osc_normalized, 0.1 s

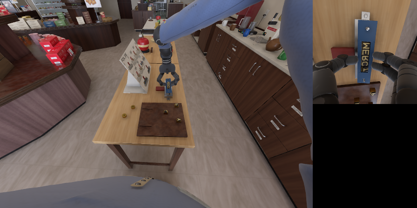R 791 119 870, 0 -14 -99, 23 -96 14, 34, tips 0 -29 159, 15 28 160, -15 28 160. Camera 133 21 1369, 65 19 -74, 28 -96 0

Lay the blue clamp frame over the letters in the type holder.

[0.000, 0.000, 0.000, 0.000, 0.000, 0.000, 0.75, 0.000, 0.020, -0.007, 0.000, -0.017, -0.006, 0.000, -0.015, -0.007]
